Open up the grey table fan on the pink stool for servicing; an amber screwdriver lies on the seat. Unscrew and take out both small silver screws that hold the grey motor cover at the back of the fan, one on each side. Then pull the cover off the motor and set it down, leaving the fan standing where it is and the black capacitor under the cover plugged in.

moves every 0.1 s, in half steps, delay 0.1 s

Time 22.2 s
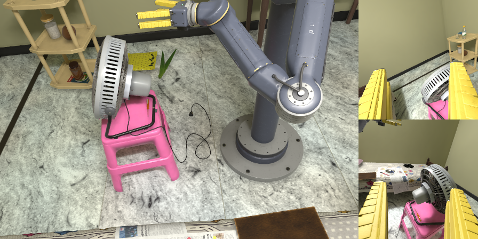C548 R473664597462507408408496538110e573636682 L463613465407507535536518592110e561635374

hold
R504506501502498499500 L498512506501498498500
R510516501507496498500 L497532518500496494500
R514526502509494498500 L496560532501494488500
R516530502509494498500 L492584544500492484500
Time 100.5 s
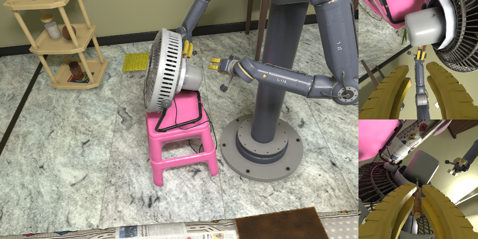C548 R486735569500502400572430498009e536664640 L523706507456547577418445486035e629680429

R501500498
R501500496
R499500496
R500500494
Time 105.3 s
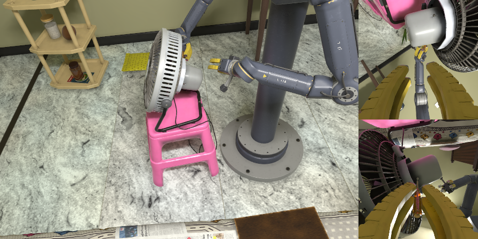C548 R485736569500502400597476499009e536666637 L523706507456547577418445486035e629680429

R508496500500500423500
R504496501500500452500
hold
R500498500501500498500
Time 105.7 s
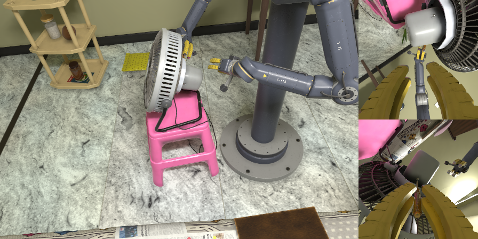C548 R486736569500502400572431499009e536665639 L523706507456547577418445486035e629680429

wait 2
R500500500
hold
R501500498
R501500496
R499500496
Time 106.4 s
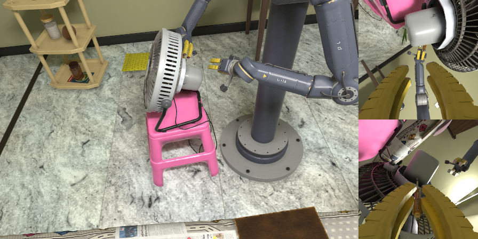C548 R486735569500502400572430498009e536664640 L523706507456547577418445486035e629680429

R499500496
R500500494
R500500492
hold
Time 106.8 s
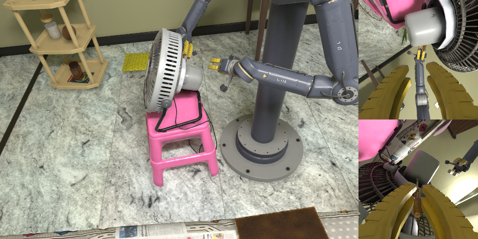C548 R486735568500502400572430498009e536664639 L523706507456547577418445486035e629680429

hold
R499502496500500531500
R495504497500498562500
R493506496499498582500
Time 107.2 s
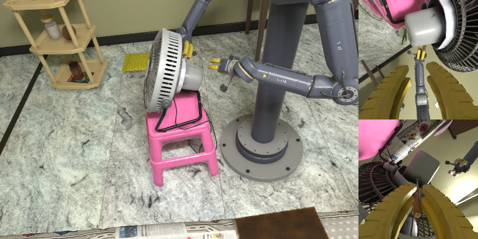C548 R486735568500502400576435498010e536665639 L523706507456547577418445486035e629680429

R491504495499498589500
R491502495499498595500
R486500496500498599500
R486500496499498605500
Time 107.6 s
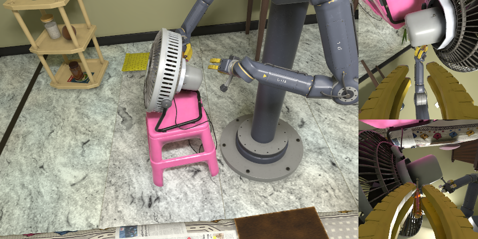C548 R484736568500502400600491500010e537667636 L523706507456547577418445486035e629680429

R488496497500498610500
R491492495500498614500
R491490495500498616500
R491488495500496616500
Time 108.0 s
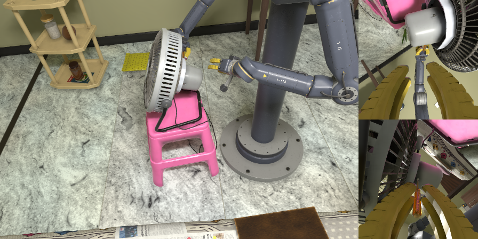C548 R482736568500502400578562501010e537669634 L523706507456547577418445486035e629680429

R493488496499496618500
R497486497499498618500
R499486496498498615500
R501486496499498613500e515500514
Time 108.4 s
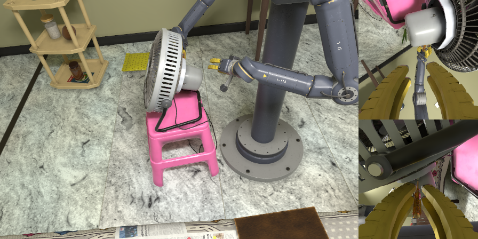C548 R481733568501502400507600502010e539669634 L523706507456547577418445486035e629680429

R505488497499498612500e517500515
R507488496500498610500
R509490496499498603500
R509492496499498597500
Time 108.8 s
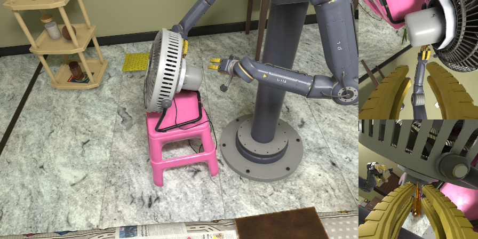C548 R481731568501503400434575502010e542669638 L523706507456547577418445486035e629680429

R511494497498498593500
R511496497497498588500
R509498496498498576500
R503498497499498535500
